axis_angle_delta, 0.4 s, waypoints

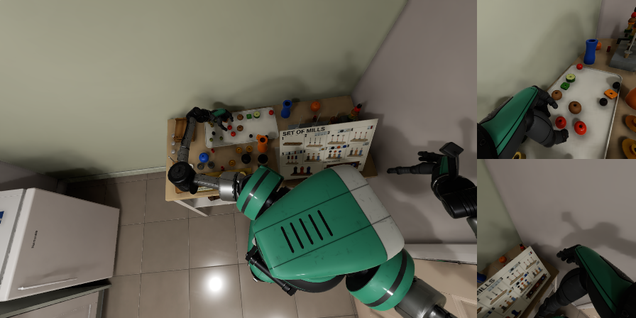R 328 -108 439, 16 52 -84, 87 -47 -13, 96, tips 15 -12 123, 21 106 124, 4 106 125, -13 107 122, -28 104 102. L 293 588 47, 5 -46 -89, -99 -11 0, 31, tips 15 -15 125, 15 -78 126, 6 -43 74, -10 -40 66, -22 -39 59. Base. Camera -104 110 1070, 24 28 -93, 59 -80 -9

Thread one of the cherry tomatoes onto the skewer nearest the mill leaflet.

right position: 0.0 0.0 0.0; rotation: -0.14 0.99 -0.07 0.3; thumb: 0.0 0.0 0.0
left position: 0.0 0.0 -2.2; gripper: 2.0; thumb: 0.0 -0.7 0.0; index: 0.0 1.0 0.0; middle: 0.0 0.0 0.0; ring: 0.0 0.0 0.0; little: 0.1 0.0 0.0
base: 0.0 0.0 0.0
